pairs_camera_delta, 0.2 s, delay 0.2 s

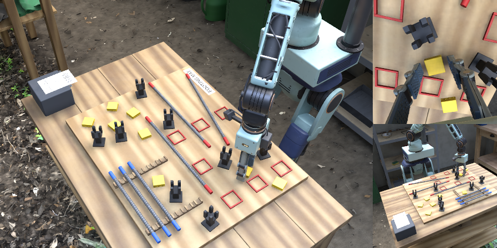R 174 128 1245, -1 68 74, 48 -65 60, 52. Base. Camera 1893, 0 -68 -73

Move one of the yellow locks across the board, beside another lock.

position x=+0 y=+1 z=+1 rotation rx=-0.1 ry=-0.1 rz=+0.0 grip=-40 | base forward=+0 left=+0 turn_left=+0.0
